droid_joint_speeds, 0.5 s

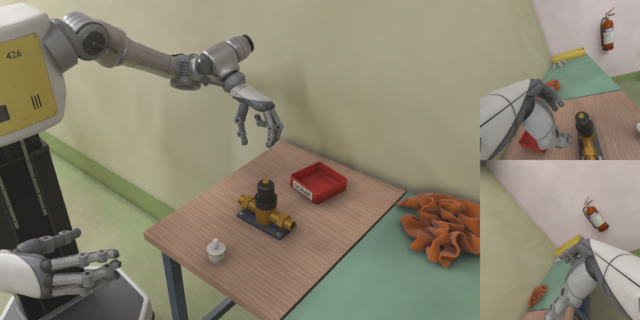R joints 32 34 -15 90 -83 40 -151, 677 -85 1130, -2 98 -18, 99 4 11, 104, tips 9 -10 133, 25 112 135, 7 113 135, -11 113 131. L joints -7 55 28 122 -128 74 -140, 500 454 1014, 27 -22 -94, -90 -42 -16, 56, tips 13 -14 134, 26 -86 136, 6 -86 135, -11 -43 71. Torso joints 755. Base. Camera 1276 -284 1665, -63 55 -55, 67 74 -3

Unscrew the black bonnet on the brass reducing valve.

[0.00, 0.01, 0.00, 0.02, -0.01, 0.00, 0.02, 0.00, 0.000, 0.000, 0.000, 0.000, 0.000, 0.000, 0.000, 0.000, 0.000, 0.000, 0.000, 0.000, 0.90, 0.20, -0.95, -0.69, 0.26, 0.39, -0.81, 0.49, 0.002, -0.005, 0.000, 0.000, -0.007, -0.002, 0.002, -0.003, 0.000, 0.000, 0.000, 0.001, -0.003, 0.000, 0.000, 0.002]
